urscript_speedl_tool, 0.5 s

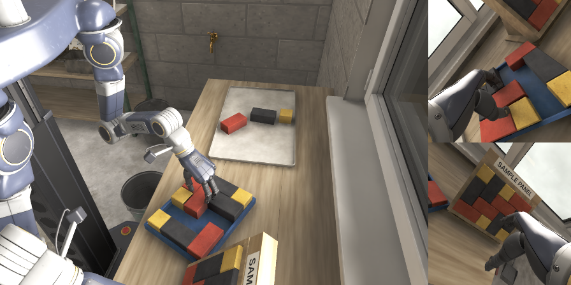R -191 600 211, 0 100 0, 98 0 -21, 96, tips 15 -12 123, 21 106 124, 4 106 125, -13 107 122, -28 104 102. L -73 712 587, -1 100 -1, -80 -1 60, 49, tips 15 -14 125, 24 -79 125, 6 -77 125, -10 -42 56, -22 -41 51. Base. Camera 775, -3 66 75, 100 4 0

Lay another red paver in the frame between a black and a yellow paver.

speedl(in_tool([0.000, 0.001, 0.000, 0.00, 0.00, 0.00]), a=5) # right
rq_move(0) # right
set_thumb([0.000, 0.000, 0.000]) # right
set_index([0.000, 0.000, 0.000]) # right
set_middle([0.000, 0.000, 0.000]) # right
set_ring([0.000, 0.000, 0.000]) # right
set_little([0.000, 0.000, 0.000]) # right
speedl(in_tool([-0.019, 0.003, -0.034, 0.00, 0.00, -0.08]), a=5) # left
rq_move(75) # left
set_thumb([0.000, 0.006, 0.000]) # left
set_index([0.000, -0.008, 0.000]) # left
set_middle([0.002, -0.020, -0.001]) # left
set_ring([0.000, 0.001, 0.015]) # left
set_little([0.000, 0.002, 0.012]) # left
set_base([0.000, 0.000, 0.000])
